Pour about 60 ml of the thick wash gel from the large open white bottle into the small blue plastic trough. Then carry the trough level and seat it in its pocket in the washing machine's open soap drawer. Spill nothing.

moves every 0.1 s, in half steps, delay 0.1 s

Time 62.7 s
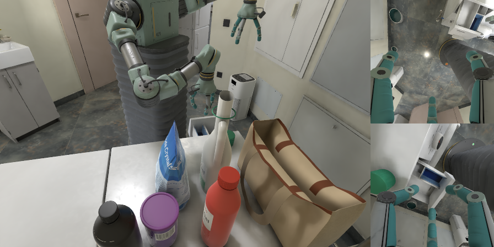C537 R522619436499600501480498598062t500461647i533520647m466519646e465580400 L573558504500600500446500416142t500582647i571459647m429459647e575505575

done
